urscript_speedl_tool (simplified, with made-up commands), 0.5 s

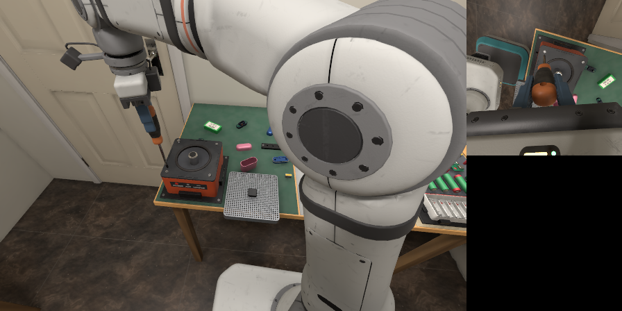R -186 297 372, 0 100 0, -24 0 97, 31. Base. Head 8 48. Camera 579, 0 74 67, 100 0 0

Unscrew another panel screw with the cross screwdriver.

speedl(in_tool([0.001, -0.004, 0.013, -0.02, 0.00, 1.33]), a=5)
rq_move(205)
set_base([0.000, 0.000, 0.000])
set_head([0.00, 0.00])
